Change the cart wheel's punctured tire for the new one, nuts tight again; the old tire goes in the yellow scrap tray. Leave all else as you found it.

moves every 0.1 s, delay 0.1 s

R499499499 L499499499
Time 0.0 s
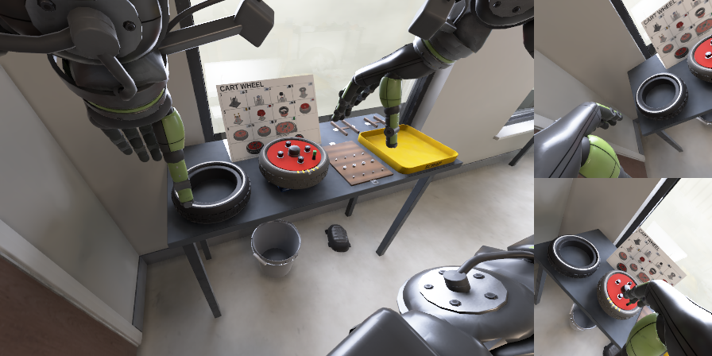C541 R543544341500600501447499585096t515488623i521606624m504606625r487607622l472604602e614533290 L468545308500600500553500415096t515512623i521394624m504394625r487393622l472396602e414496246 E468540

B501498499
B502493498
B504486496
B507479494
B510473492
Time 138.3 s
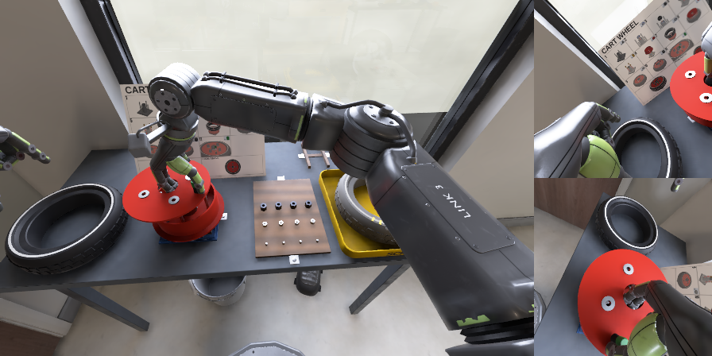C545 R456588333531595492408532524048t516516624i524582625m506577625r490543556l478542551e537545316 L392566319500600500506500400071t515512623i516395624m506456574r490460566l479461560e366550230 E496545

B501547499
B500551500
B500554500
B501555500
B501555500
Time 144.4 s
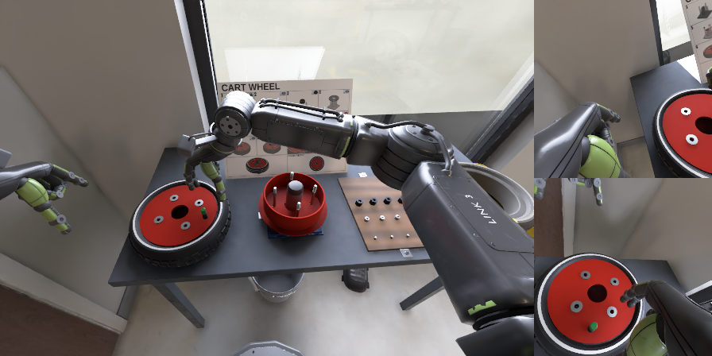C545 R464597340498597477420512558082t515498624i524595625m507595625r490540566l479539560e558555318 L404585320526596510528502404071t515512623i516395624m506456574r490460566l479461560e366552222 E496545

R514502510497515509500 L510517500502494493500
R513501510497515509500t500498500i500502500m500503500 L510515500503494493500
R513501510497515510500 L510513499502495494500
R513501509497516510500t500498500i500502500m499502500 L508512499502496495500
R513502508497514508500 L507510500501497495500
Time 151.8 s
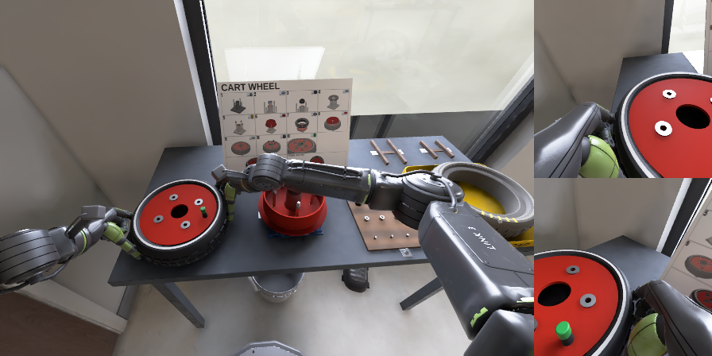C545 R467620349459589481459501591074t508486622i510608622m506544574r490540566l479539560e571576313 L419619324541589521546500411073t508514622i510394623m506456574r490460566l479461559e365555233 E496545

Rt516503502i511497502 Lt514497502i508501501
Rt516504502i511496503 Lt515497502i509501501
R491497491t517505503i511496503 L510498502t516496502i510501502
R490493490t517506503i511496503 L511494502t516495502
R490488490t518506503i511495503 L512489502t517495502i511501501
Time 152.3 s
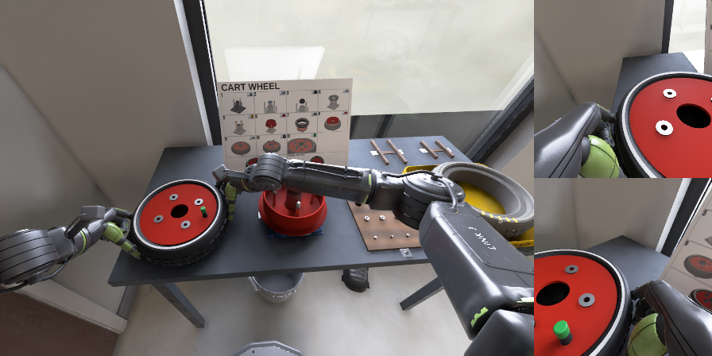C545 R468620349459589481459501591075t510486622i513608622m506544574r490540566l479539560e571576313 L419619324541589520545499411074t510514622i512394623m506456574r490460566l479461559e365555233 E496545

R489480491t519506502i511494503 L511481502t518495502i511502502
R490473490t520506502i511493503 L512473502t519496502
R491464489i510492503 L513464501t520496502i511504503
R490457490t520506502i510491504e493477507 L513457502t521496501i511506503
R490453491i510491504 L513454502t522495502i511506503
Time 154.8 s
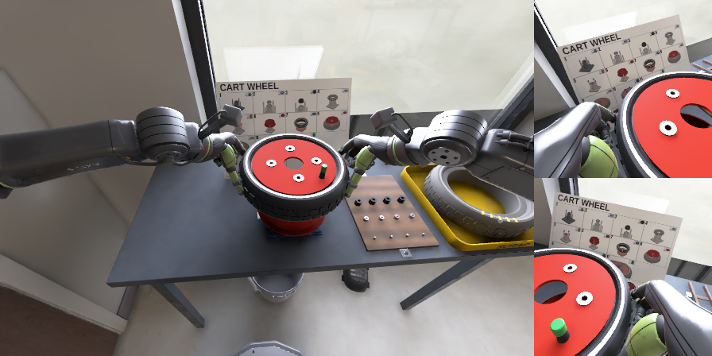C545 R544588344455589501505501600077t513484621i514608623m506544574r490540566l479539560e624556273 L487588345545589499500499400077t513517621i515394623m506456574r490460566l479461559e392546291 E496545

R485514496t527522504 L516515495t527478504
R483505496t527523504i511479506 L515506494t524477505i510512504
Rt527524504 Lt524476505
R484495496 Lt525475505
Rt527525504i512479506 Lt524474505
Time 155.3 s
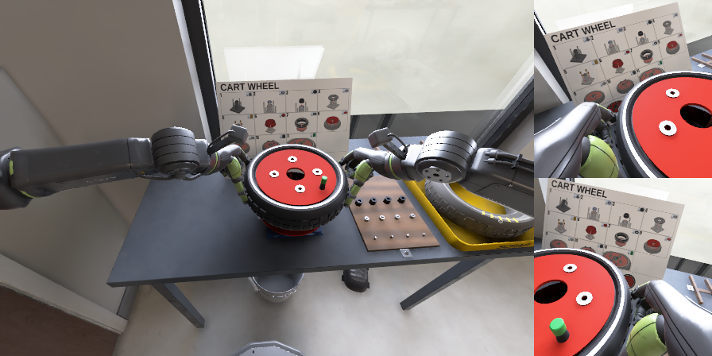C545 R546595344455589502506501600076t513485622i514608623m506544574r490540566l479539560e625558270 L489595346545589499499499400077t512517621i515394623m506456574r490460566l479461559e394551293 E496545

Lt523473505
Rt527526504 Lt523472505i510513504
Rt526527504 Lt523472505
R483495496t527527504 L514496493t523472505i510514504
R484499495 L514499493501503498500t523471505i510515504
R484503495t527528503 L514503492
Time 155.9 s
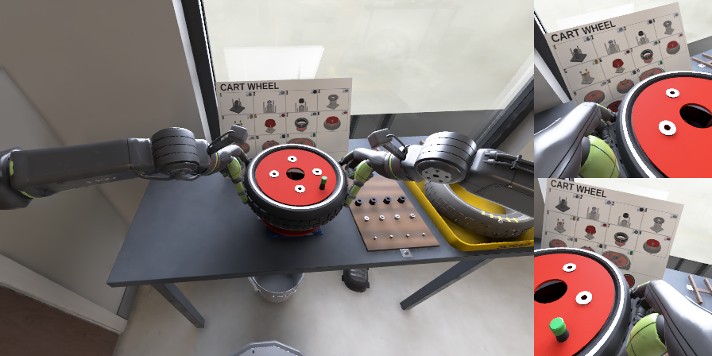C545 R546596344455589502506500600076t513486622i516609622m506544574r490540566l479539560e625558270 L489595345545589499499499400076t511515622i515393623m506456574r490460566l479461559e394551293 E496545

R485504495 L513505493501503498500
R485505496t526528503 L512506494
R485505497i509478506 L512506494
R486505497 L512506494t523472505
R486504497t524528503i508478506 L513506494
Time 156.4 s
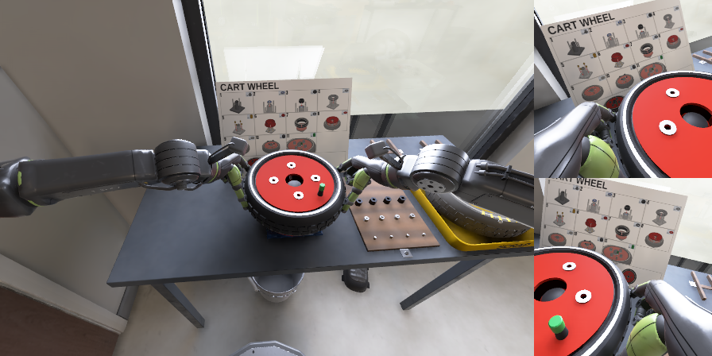C545 R546602344455589502505500600075t515487623i517610622m506544574r490540566l479539560e626559269 L488601345546589499499500400075t512515622i516393623m506456574r490460566l479461559e393554292 E496545

R486503497i508478506 L513504494t522473505i509514504
R485499497i508479506
Rt523527503 Lt521474505
R485494497
Rt523526504i507480506 Li508514504
R485495497t523525504 L513496494
R486496496t523524504i507481506 L513498494t522475505
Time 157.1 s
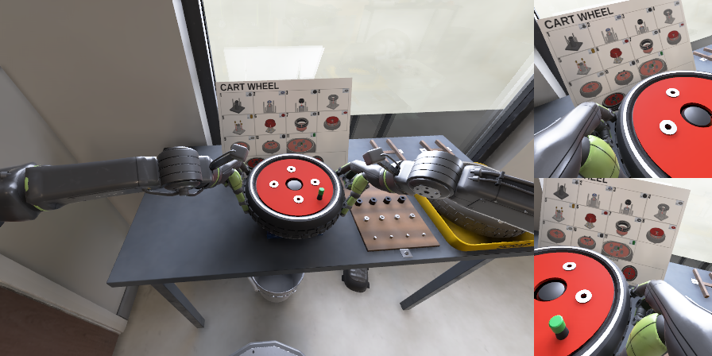C545 R546604344455589502505501600074t515487623i517610622m506544574r490540566l479539560e626560269 L488604345545589499499500400076t513515622i516393623m506456574r490460566l479461559e393556292 E496545

R486497496t523523504e498498506 L513499494500503498500i508513504
R486498496e498498506 L513499494
R486498497t523522503i506480506e497503506 L513499494500503498500
R486498497501499502500e497505506 L513499495
R485498497e497503507 L512499495t521474505i507513504
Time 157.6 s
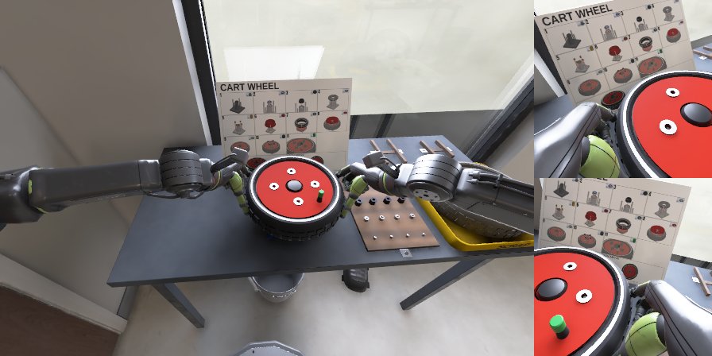C545 R546607343455589502505501600075t515487623i516610622m506544574r490540566l479539560e626560269 L489606345546589499498500400076t513515622i516393623m506456574r490460566l479461559e394557293 E496545

R485498497 L512499495
R486497498t524523503 L512499494
R486499497 L512499494
R486500497 L512500494
R486501497 L512502495i507512504
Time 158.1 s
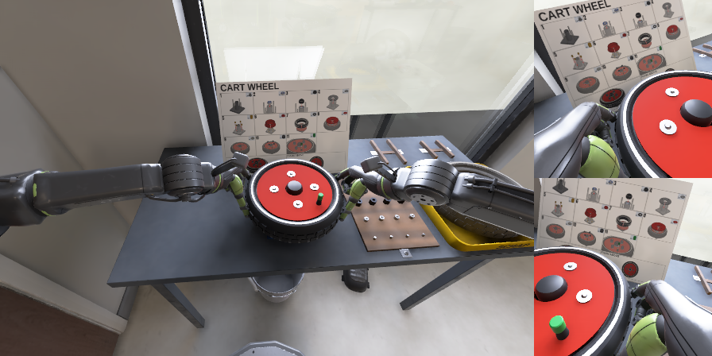C545 R546609343455589502505501600075t515487623i515610622m506544574r490540566l479539560e626561269 L489608345546589499498500400075t513515622i516393623m506456574r490460566l479461559e394559292 E496545

R486501497 L512503495
R486502498 L512503495
R486501498 L512502494t521473505
Li506512504
R486497497
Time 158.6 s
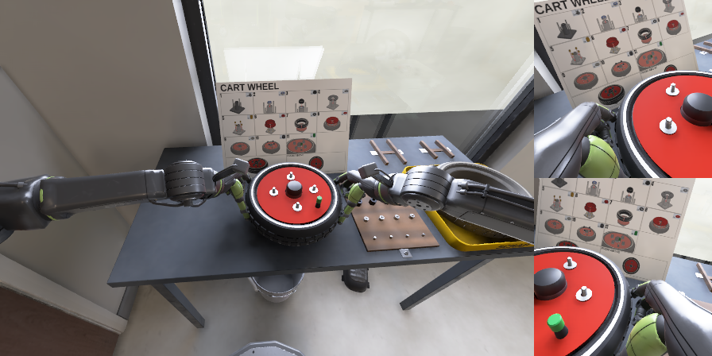C545 R546612343455589502505500600075t515487623i516610622m506544574r490540566l479539560e626562269 L489612345546589499498500400076t513515622i516393623m506456574r490460566l479461559e394560292 E496545

Rt523522504i506481506 L512498495t521473505
Li506512504
Rt522521504
R487497497 L511498495
R489497497t522521504 L508498495
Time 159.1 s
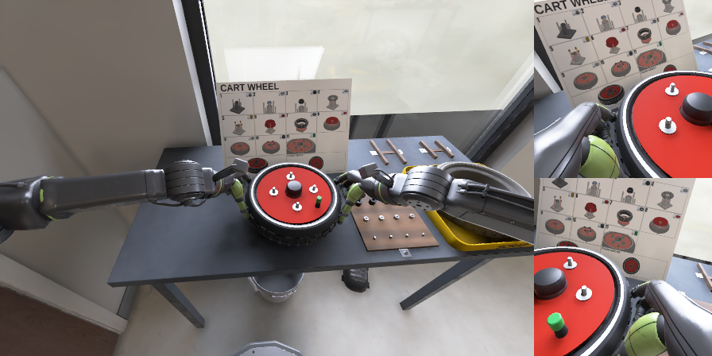C545 R546612343455589502505500600075t515487622i515610622m506544574r490540566l479539560e626562269 L489612345546589499497500400075t513515622i516392623m506456574r490460566l479461559e394560293 E496545

R492497497 L505498494
R496497497t521521503 L502498494
R498496497t519520503 L500498495
R500496497t516519502 L498497495i504512503
R501496498t513516502 L497497496t514476504i503511503
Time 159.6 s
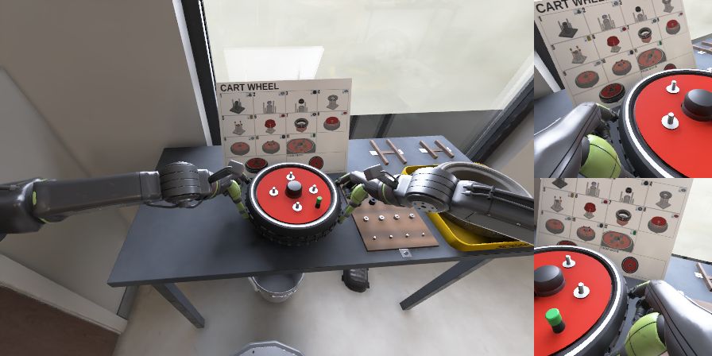C545 R549612343454589502504500600067t523493625i519605624m506544574r490540566l479539560e627561266 L487612344546589498496500400068t522509624i519395624m506456574r490460566l479461559e391560291 E496545

R501496498t510513501 L496497498t510479503
R503493499t509510501i502487503 L495494499t506484502i502506501
R506486499t506508501 L492487499t505488501i502502500e494488496
R510481500t502506501i500491502 L489480499t503495500i501496498
R515481502t500502501 L486477498t501502500i497491497
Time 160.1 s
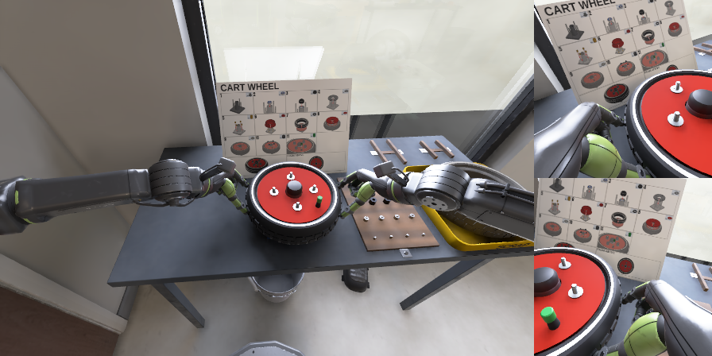C545 R552608342453588502504500600051t530502626i521592628m506544574r490540566l479539560e628558263 L483607344547588498496500400047t528493627i521405627m506456574r490460566l479461559e388556288 E496545

R519485504t491498500i495504499 L483477497t492512499i495490497
R520487505t487492499i495509498 L479474496t488516497
R521488506t488494498i496506498 L473471494t489514497i497494498
R522489506t493507501i498491501m500500498r500500498l500500498 L467468492500500501500t494509497i499497499
R522490505501499500500t497501499i500498499m500499500r499500500l500499500 L461468490500500503500
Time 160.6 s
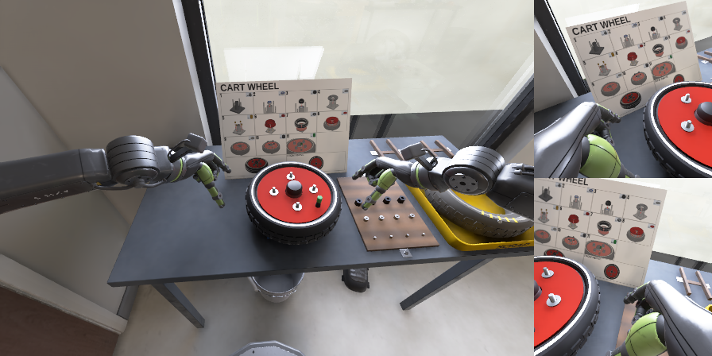C545 R562602345453588502504500600059t517496625i515597626m506544574r490540566l479539560e630556259 L472595342547588498496500400069t517510624i515395624m506456574r490460566l479461559e382551281 E496545

R521492505501498499500t499500499i500500499m500500501 L457473487500499505500
R521495505501496497500t500507501i501493501m500500499r500500499l500500499 L455479485499499507500
R520498506501494496500t500498499i500500499m500501500r500500501l500501500 L454483485499498508500
R520500506502492495500t500500499i500499499 L454484485500498509500
R519503505503490494500m500500501r500500501l500500501 L455485485500499509500
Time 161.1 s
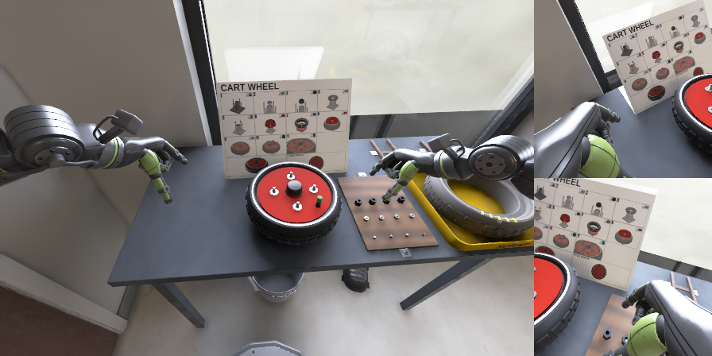C545 R575599349457590500497498600050t516502626i516589626m506544574r490540566l479539559e630555256 L447583336536593499499500400072t515512623i515395624m506456574r490460566l479461559e371545263 E496545

R519506504503488492500t500506499i500497499 L454485485499499509500
R518509504503486491500t500504500i500496500 L454485485499498509500
R518511504503485491500t500504500i500494500 L453485485499498509500
R517512504504485491500t499505500 L454485485499498509500
R516512503504485491500i499495500 L455485485500498509500
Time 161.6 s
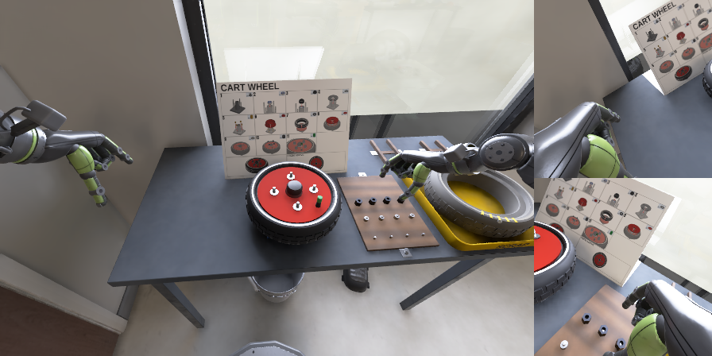C545 R586604351472596496472495596045t516505625i515586625m506544574r490540566l478539560e630556258 L421575328519598500502499400072t515512623i515395624m506456574r490460566l479461559e366546246 E496545

R516512503504485491500 L455486485500498509500
R516512503504485490500t500504500i500495500 L455486485499498508500
R516512503504485490500 L459487486499499508500
R515511503503486491500t500504500i500496500 L466489489500499507500
R514510503503487492500t500503500i500497500 L475492492500499505500
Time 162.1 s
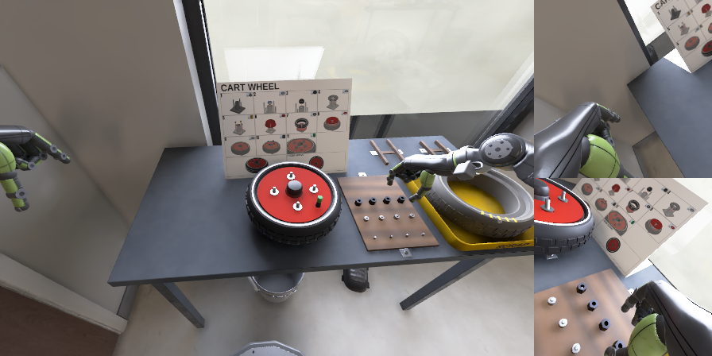C545 R595612353490599497445497584035t515511624i515580625m506544574r490540566l478539560e629558262 L397568321504600500505500400072t515512623i515395624m506456574r490460566l479461559e364549234 E496545

R511509502503489493500t500503500i500497500e498500507 L485495495500499503500
R509507502502492495500t500504500 L493497498
R506503501501495497500t501508499i501492499m500500499r500500499
Rt502518497i502482496m500500497r500500497l501500497
Rt500501500i500501500m500500501r501500500l501500500 L501500499
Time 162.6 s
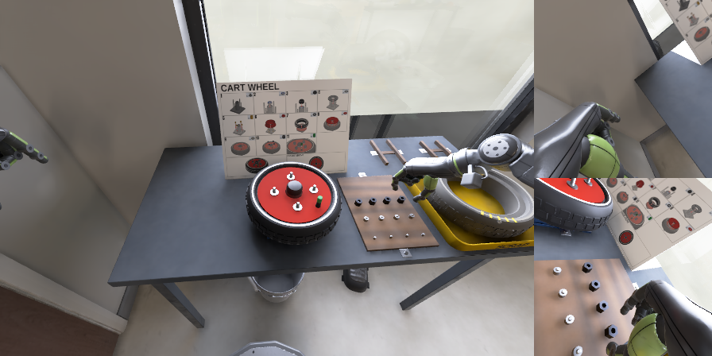C545 R600616354500600500432500574024t515519624i516572625m506544574r490540566l478539559e628559265 L391566319500600500507500400072t515512623i515395624m506456574r490460566l479461559e364550230 E496545

Rt500495501m500500501r500500501
R500499500
hold
Rt500499500
R499499500 L499499500
hold
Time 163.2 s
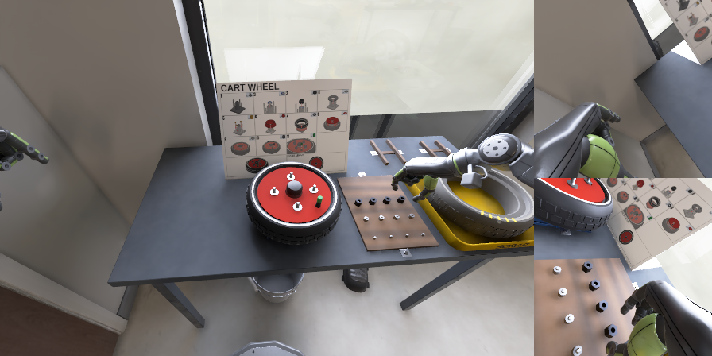C545 R601616354500600500433500574027t515518624i515576625m506544574r490540566l479539559e628559265 L391566319500600500507500400072t515512623i515395624m506456574r490460566l479461559e364550230 E496545

R499499500
hold
hold
R501502500500499500500t500503500i500497500
R501505500500498500500t500504500
R501507499t500505500i500496500
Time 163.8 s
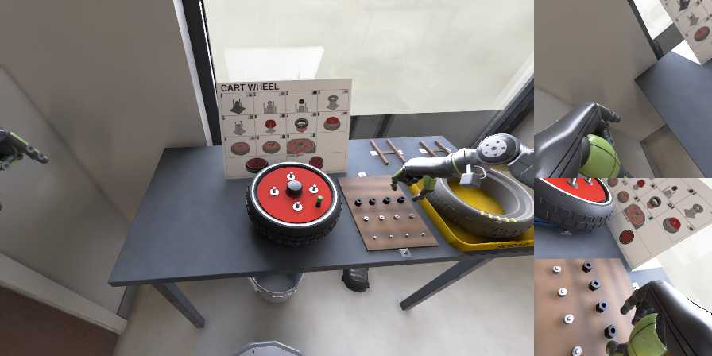C545 R600617355500600500432500573025t515519624i515574625m506544574r490540566l479539559e628559266 L391566319500600500507500400072t515512623i515395624m506456574r490460566l479461559e364550231 E496545

R502506499501499500500t500505500i500496500
R502506500501498500500
R501507500t500504500i500496500
R500509499t499504500i499496500
R500509499
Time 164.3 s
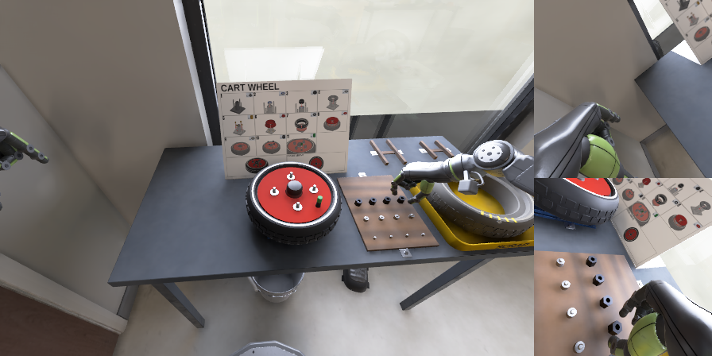C545 R601621355500600500430499571016t516525624i516569625m506544574r490540566l479539559e627560267 L391566319500600500507500400072t515512623i515395624m506456574r490460566l479461559e364550231 E496545

Rt500501500i500499500
R500501500t501506499i501494499m500500499r500500499l500500499
Rt500502500i500498500m500500501r500500499l499500500
Rt500505499i500495499m500500499l500500499
R500499499t501509498i501492498m500500497r500500497l501500497
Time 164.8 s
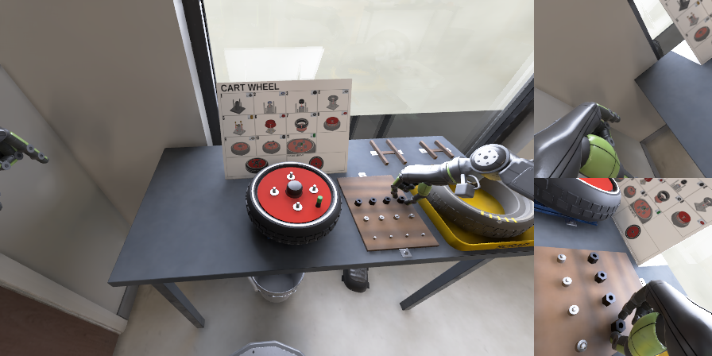C545 R601623355500600501430499571009t515530624i515565625m506543574r490540565l478539559e627561267 L391566319500600500507500400072t515512623i515395624m506456574r490460566l479461559e364550231 E496545

Rt500510497i501490497
Ri501492498m500500497r500500497
Rt500507498m500500497r500500497l501500498
Rt501507498m500500497l500500498
Rt501508498i501492498m500500497r500500497l500500498
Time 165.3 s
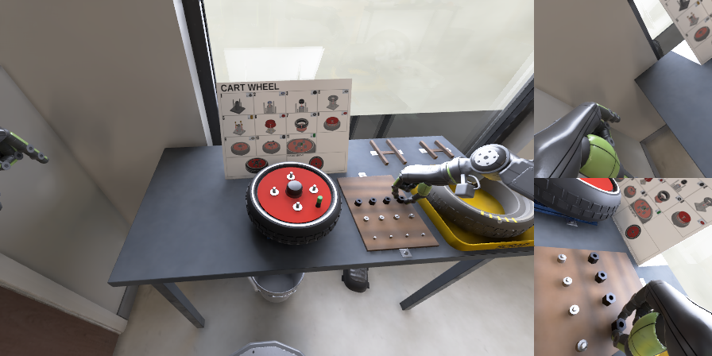C545 R601623355500600501430499571004t515534623i516561624m506544569r490540561l479539555e627561267 L391566319500600500507500400072t515512623i515395624m506456574r490460566l479461559e364550231 E496545

Rm500500497r500501497l500500498
hold
Rt501509498i501491498m500500497r500501498l500501498
R500498499
R500493499
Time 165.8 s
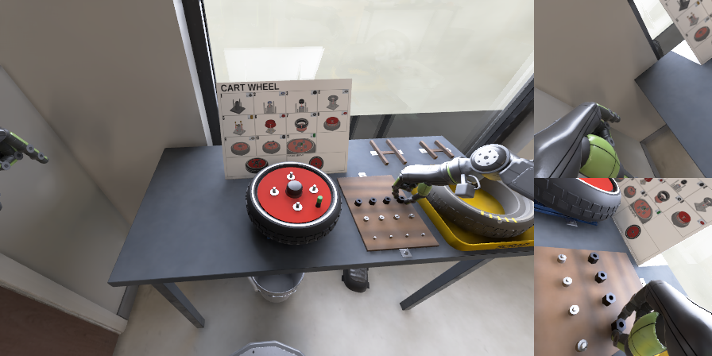C545 R601623355500600501430499571004t515534624i515561625m506544565r490541558l479540552e627561267 L391566319500600500507500400072t515512623i515395624m506456574r490460566l479461559e364550231 E496545

R499486500m500501498r499501499l500501499
R499478500
R500472500500500499500
R500463499r500502499l500501499
R499454500
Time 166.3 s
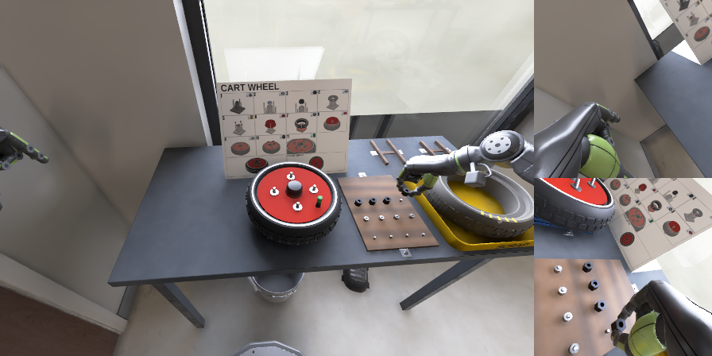C545 R601610355501600500430500571004t515534624i515561625m507545562r490542556l478541551e628558266 L391566319500600500507500400072t515512623i515395624m506456574r490460566l479461559e364550230 E496545

R492450500500498500500
R481453500500497500500
R467466501499495500500e496491513
R455479501499493500500e493495517
R448490501500491500500e491500520
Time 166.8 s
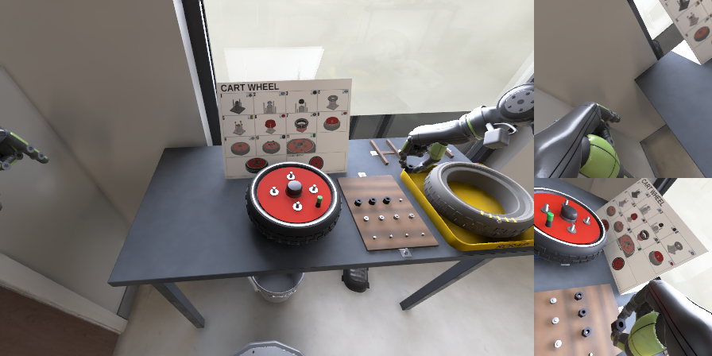C545 R587590355500600500425500566004t515534624i515561625m507545562r490543556l478542550e626554271 L391566319500600500507500400072t515512623i515395624m506456574r490460566l479461559e364550231 E496545

R448497501500491500500e490503520
R447499501500492501500e488501523
R447500501500492501500
R447499501500491500500
R447498501500491500500
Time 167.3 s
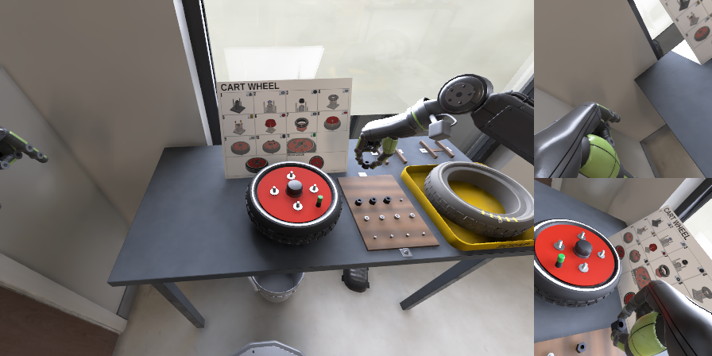C545 R561589356500600500416500554004t515534624i515561625m507545562r490543556l478542550e621555281 L391566319500600500507500400072t515512623i515395624m506456574r490460566l479461559e364550231 E496545

R447499501501491500500
R447499501501491500500
R447499500500492500500e473497528
R448499500500492501500
R453499500500492501500
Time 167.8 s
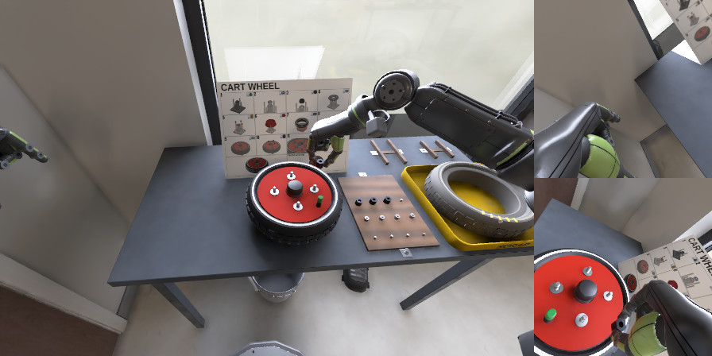C545 R529589357501600500407501538004t515534624i515561625m507545562r490543556l478542550e604555300 L391566319500600500507500400072t515512623i515395624m506456574r490460566l479461559e365550231 E496545

R460500500500493500500
R474505500501496500500
R489511500
R498508499500499501500
hold
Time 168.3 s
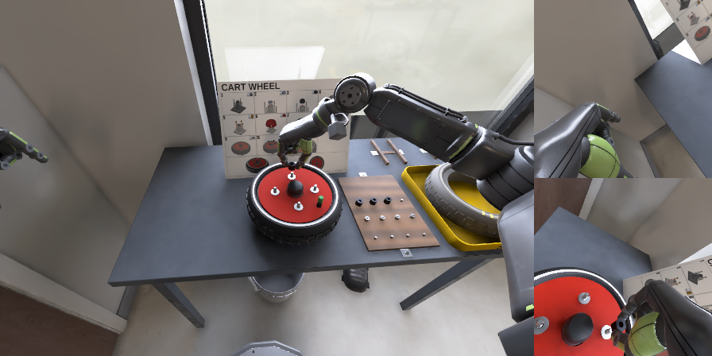C545 R516592358500600500405500531004t515534624i515561625m507545562r490543556l478542550e596557306 L391566319501600500507500400072t515512623i515395624m506456574r490460566l479461559e365550230 E496545

hold
hold
hold
hold
R502499499
R503499498
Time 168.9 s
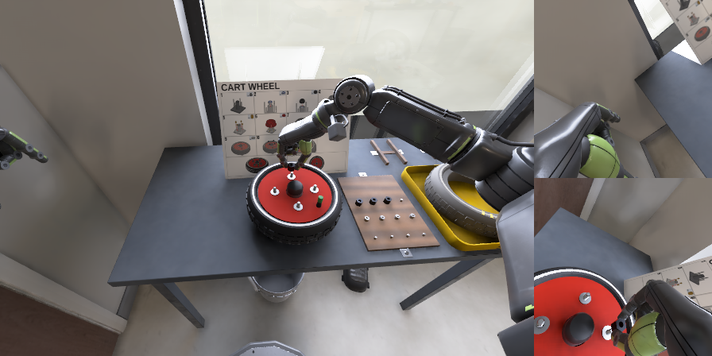C545 R516592358500600500405500531004t515534624i515561625m507545562r490543556l478542550e596557306 L391566319501600500507500400072t515512623i515395624m506456574r490460566l479461559e365550230 E496545

hold
R501499499
hold
hold
R502505500
R502510500
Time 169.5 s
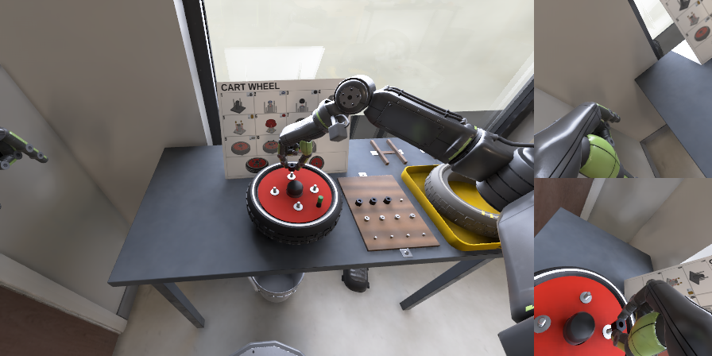C545 R516593358500600500405500531004t515534624i515561625m507545562r490543556l478542550e596557305 L391566319501600500507500400072t515512623i515395624m506456574r490460566l479461559e365550230 E496545

R502510500
R502508499
R501506499
R501505499t501507498i501493497
Rt500502499i500497499
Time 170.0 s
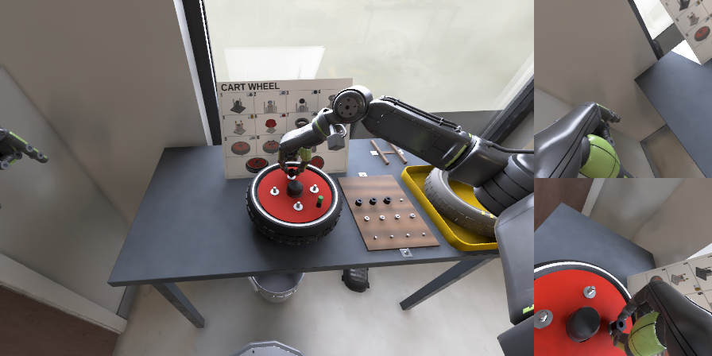C545 R517598358500600500405500531004t515534624i515561625m507545562r490543556l478542550e597560305 L391566319501600500507500400072t515512623i515395624m506456574r490460566l479461559e365550230 E496545

Rt500499500i500501500
Rt500497500i500504501
Ri500503500
hold
Rt500498500m500499503r500498502l501499502
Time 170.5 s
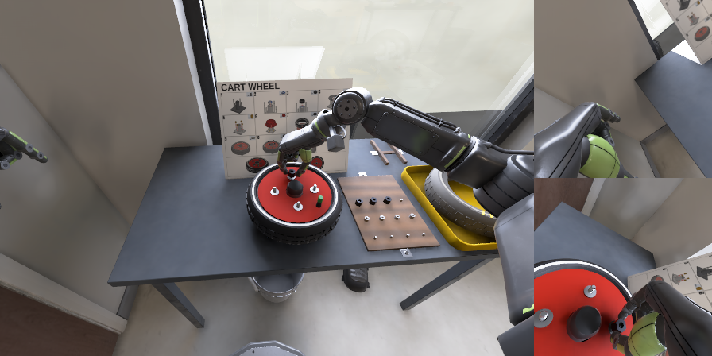C545 R517598358500600500405500531009t515531624i515564625m506545562r490543556l478542550e597560305 L391566319501600500507500400072t515512623i515395624m506456574r490460566l479461559e365550230 E496545

Rm500499506r500497504l500499503
Rt500498500i499501500m500500507r500498507l501498506
Rm500500507l501498504
Rr500500503l501498503
R500499501m500499504r500500502l500499503
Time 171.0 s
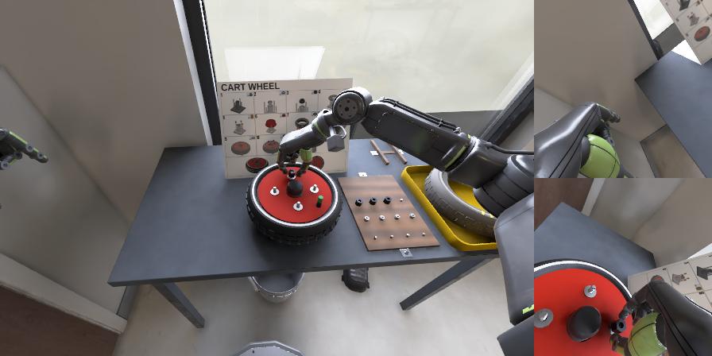C545 R517598358500600500405500531011t515528624i515566625m507544571r490541563l479539556e597560305 L391566319501600500507500400072t515512623i515395624m506456574r490460566l479461559e365550230 E496545

R498498507m500500502r500500502l500500502
R495498511m500500502r500500502
R492498496r500500502l500500501
R493498478e507496496
R504499476
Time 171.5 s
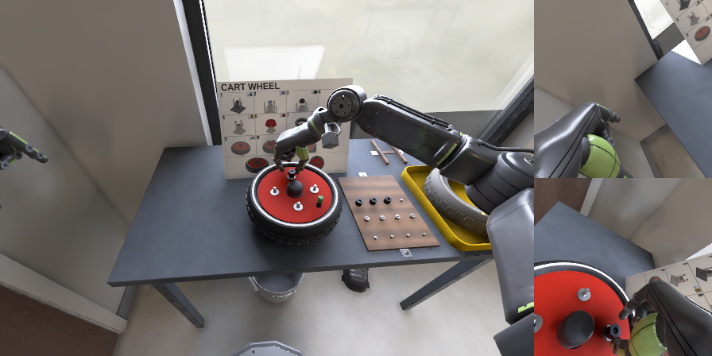C545 R514598357501600500405501531016t511523624i515566625m507543574r490540566l478539559e596560305 L391566319501600500507500400072t515512623i515395624m506456574r490460566l479461559e365550230 E496545

R516498486t505505500
R519499507t502502500
R513500524
R498500524t499500500i500498500
R486501512
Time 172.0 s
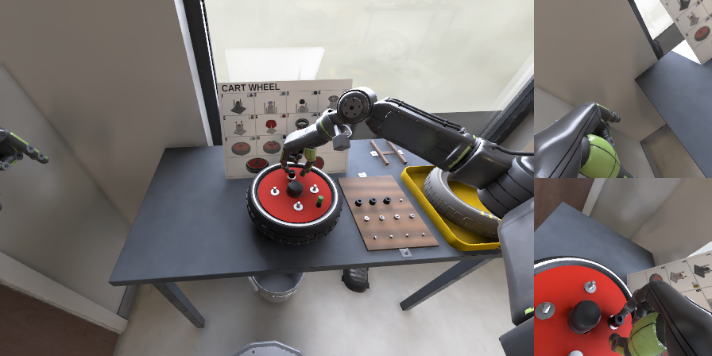C545 R519598361500600500405500531012t516528624i515567625m507543574r490540566l478539559e596560305 L391566319501600500507500400072t515512623i515395624m506456574r490460566l479461559e365550230 E496545

R483499490
R490498474
R504498474
R516499486t506505500e517497489
R519500509t502502500
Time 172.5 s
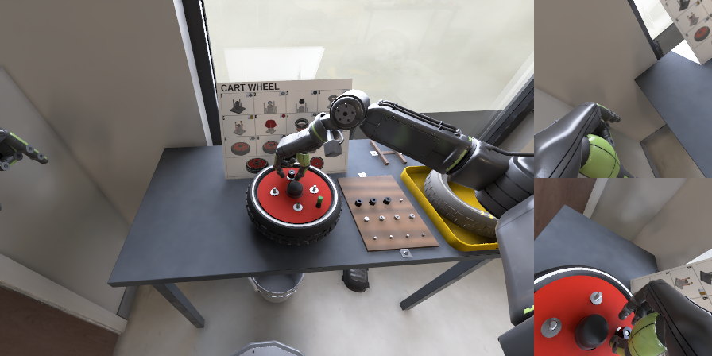C545 R516598354500600500405500531012t514527624i515566625m507543574r490540566l478539559e597560305 L391566319501600500507500400072t515512623i515395624m506456574r490460566l479461559e365550230 E496545

R512500524
R498500524
R487500512
R483498490
R490498474
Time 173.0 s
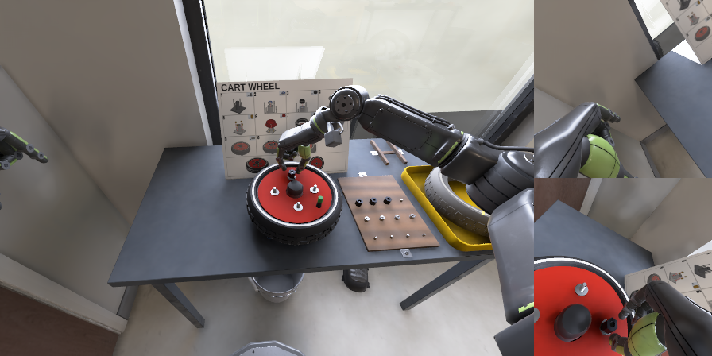C545 R515599360500600500405501531013t512526625i515566625m507543574r490540566l478539559e594560306 L391566319501600500507500400072t515512623i515395624m506456574r490460566l479461559e365550230 E496545

R504498474
R516499487
R519499509
R512500524
R498500523
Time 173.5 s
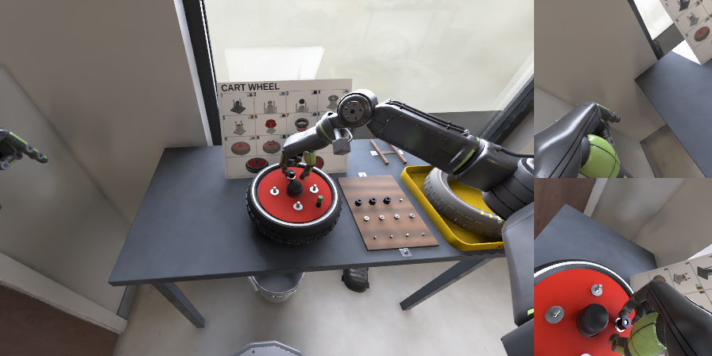C545 R519598359500600500405500531013t515528625i515570626m507543574r490540566l478539559e598560305 L391566319501600500507500400072t515512623i515395624m506456574r490460566l479461559e365550231 E496545

R486501511e485495510
R483499491e493495505
R490498475
R504499474
R516499486t505505499
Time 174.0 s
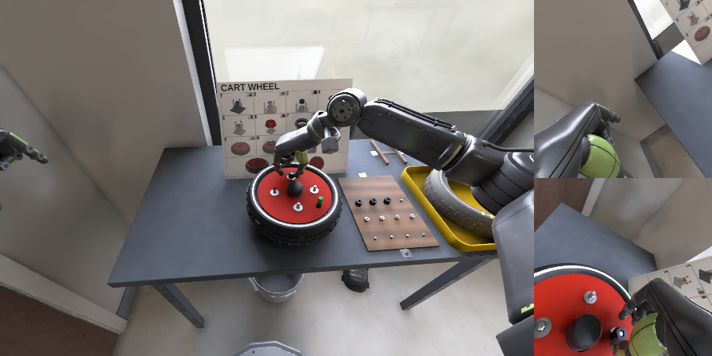C545 R514599355500600500405500531015t513525625i515566625m507543574r490540566l478539559e596559305 L391566319501600500507500400072t516512623i515395624m506456574r490460566l479461559e365550230 E496545

R519499508t501502500
R513500524
R498500524
R486500512
R483499490
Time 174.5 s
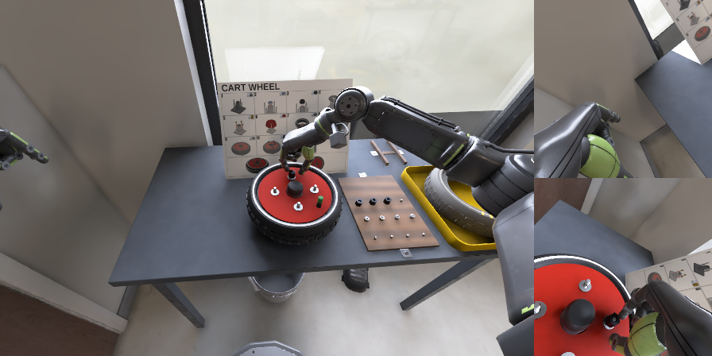C545 R518599361500600500405500531011t515528625i515566625m507543574r490540566l478539559e596560305 L391566319501600500507500400072t515512623i515395624m506456574r490460566l479461559e365550230 E496545

R490498474
R504498475e516497490
R516499486t505505499
R519499508t501501499
R512500524
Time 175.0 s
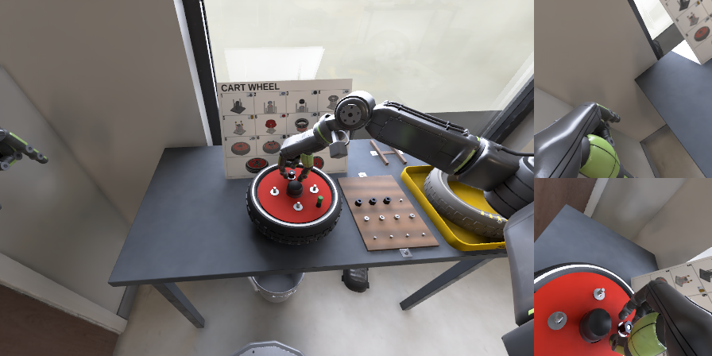C545 R519599356500600500405500531012t515528624i516567626m507543574r490540566l478539559e599559304 L391566319501600500507500400072t516512623i515395624m506456574r490460566l479461559e365550231 E496545

R498500524
R487500513
R483499491
R489498474
R504498474
